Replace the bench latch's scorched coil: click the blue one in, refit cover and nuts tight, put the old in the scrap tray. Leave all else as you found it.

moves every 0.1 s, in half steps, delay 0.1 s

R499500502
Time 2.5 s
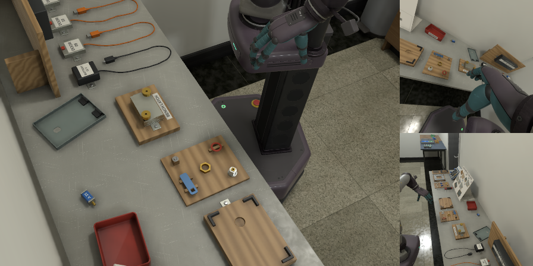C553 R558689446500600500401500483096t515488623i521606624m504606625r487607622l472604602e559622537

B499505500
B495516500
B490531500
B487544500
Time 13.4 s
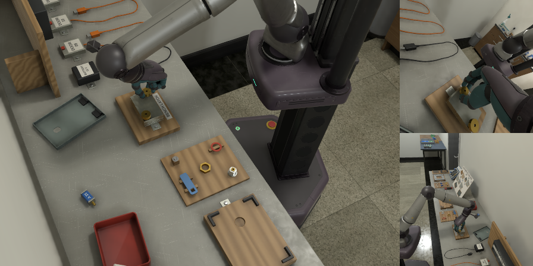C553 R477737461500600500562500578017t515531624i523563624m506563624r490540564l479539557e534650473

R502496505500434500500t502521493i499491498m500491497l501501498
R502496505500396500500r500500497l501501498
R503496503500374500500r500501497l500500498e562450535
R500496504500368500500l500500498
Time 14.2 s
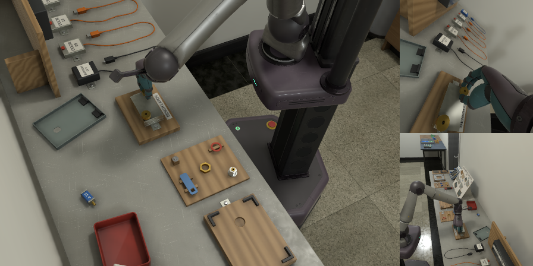C553 R477737461501600500458500591016t516530624i524561625m506562624r490541557l478541552e550637484

R501496503499366502500
R501496503499374502500
R501496503499388502500r499501499
R501498503499400502500
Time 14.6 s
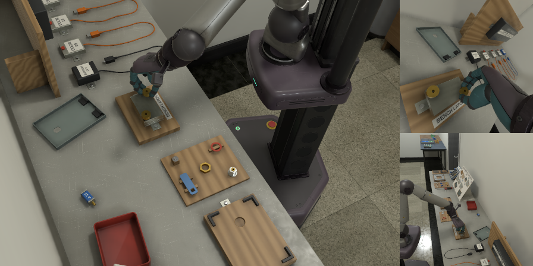C553 R477737461501600500406501535016t516531624i524561625m506562624r490542556l478542551e559631497

R501498503499414502500
R501498503499428502500
R501496503499440502500
R500498504499446502500
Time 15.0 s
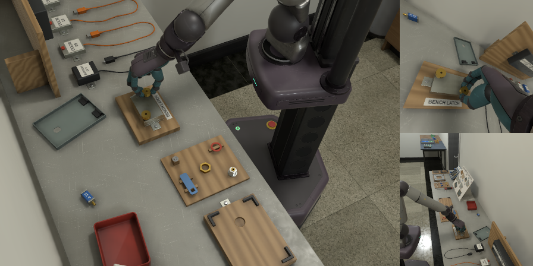C553 R477737461501600500402501481015t516532624i524562625m506562624r489543556l478542551e562629505

R499498504500448500500
R499498504500448500500t500520493i498491497
R499498502500446500500e468506550
R499498502497444501500
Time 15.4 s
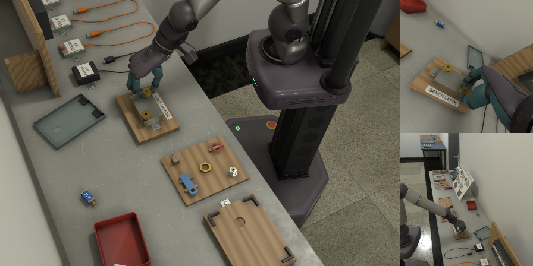C553 R477737462501600501413501452015t516532624i524562625m506562625r489543556l478542551e559629512

R499498502497440501500e459512555
R499496502498438499500
R499496502498420499500
R499496502498396499500
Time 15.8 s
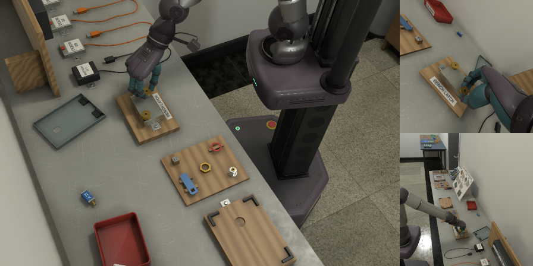C553 R477737462500600501431500428016t516532624i523562625m506562625r489543556l478542551e552631521

R499496502498378499500
R499496502498368499500
R501496503498366499500
R502498501500366500500
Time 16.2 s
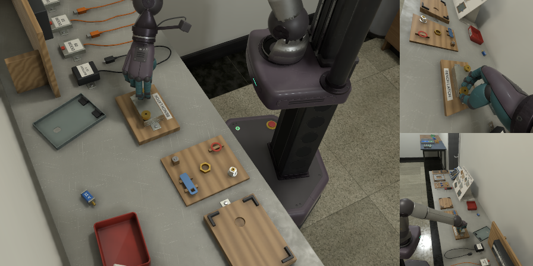C553 R477737462500600500495500400016t516531624i523562625m506562625r489543556l478542551e536640535

R502498501500366500500
R502498501500366500500
R502498501502366501500
R502498501502366501500
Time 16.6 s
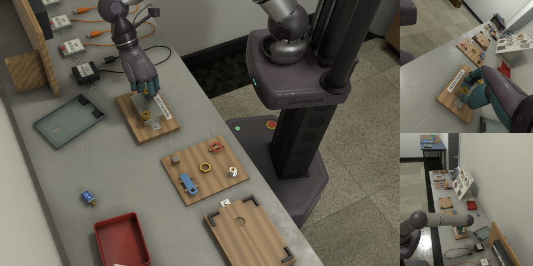C553 R477737462500600499568500427016t515532624i523562625m506562625r489543556l478542551e517655536

R502498501503366499500
R502498501504370500500t500517494i499492497m500493497
R502498501504402500500t500507498i500497499m500497499
Rt500499500i500501500m500501500
